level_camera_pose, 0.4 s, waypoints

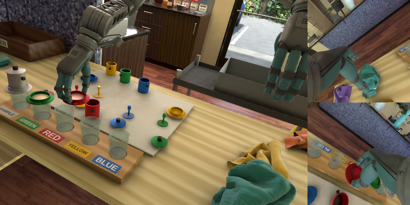R -184 337 592, 0 100 1, -47 1 -88, 52, tips 15 12 124, 24 78 125, 6 79 125, -10 43 56. L 267 148 413, 0 100 0, 45 0 89, 96, tips 15 12 123, 21 -106 124, 4 -106 125, -13 -107 122. Camera 471, 8 49 87, 99 -15 0
R454584398500600501453501412052t500500500i500500500m500500500r500500500 L567537353500600500545500589096t500500500i500500500m500500500r500500500

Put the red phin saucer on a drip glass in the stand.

R447587391500600501452500412037t501515498i499491499m500494499
